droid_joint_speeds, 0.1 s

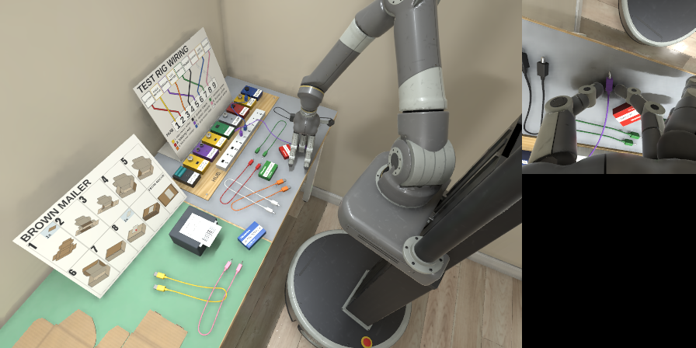R joints 47 45 29 122 -61 30 -99, 467 -153 823, 0 0 -100, -46 89 0, 18, tips 0 -22 176, 30 124 157, 0 20 178, -30 125 157. Torso joints 812. Base. Camera 64 595 1777, 37 -44 -82, -76 -65 0

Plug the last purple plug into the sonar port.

[0.01, 0.00, 0.00, 0.00, 0.00, 0.01, -0.01, 0.90, 0.000, 0.019, 0.000, 0.000, 0.000, 0.000, 0.000, -0.025, -0.001, 0.000, 0.000, 0.000, -0.001, 0.000, 0.000, 0.00]
